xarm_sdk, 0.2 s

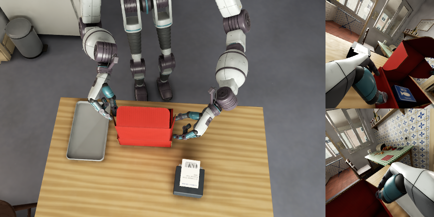R 607 -257 199, 71 35 -61, 44 -90 0, 0, tips 22 48 153, 24 71 156, 9 55 80. L 672 7 76, -22 -87 -43, -97 25 -1, 40, tips 21 -16 153, 21 -99 154, 8 -54 93. Camera 1110 -155 1295, -40 9 -91, 20 98 1
right.set_servo_cartesian([606.7, -257.4, 199.1, 179.9, -52.7, 26.3])
right.set_gripper_position(0)
right.move_thumb(21.5, 48.0, 153.1)
right.move_index(24.3, 71.2, 155.7)
right.move_middle(8.8, 54.7, 79.9)
left.set_servo_cartesian([672.2, 6.5, 76.2, -179.0, -64.2, -105.5])
left.set_gripper_position(286)
left.move_thumb(21.5, -16.3, 153.4)
left.move_index(21.2, -99.2, 154.2)
left.move_middle(8.5, -54.1, 93.0)

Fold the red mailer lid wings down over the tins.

right.set_servo_cartesian([605.7, -233.9, 198.2, 179.9, -52.7, 30.9])
right.move_thumb(21.5, 47.2, 153.0)
right.move_index(24.9, 69.5, 155.2)
right.move_middle(8.8, 54.8, 79.9)
left.set_servo_cartesian([672.2, 5.7, 76.2, -179.0, -64.3, -105.2])
left.set_gripper_position(275)
left.move_thumb(23.2, -17.9, 153.4)
left.move_index(21.2, -98.9, 154.2)
left.move_middle(8.5, -54.2, 93.4)
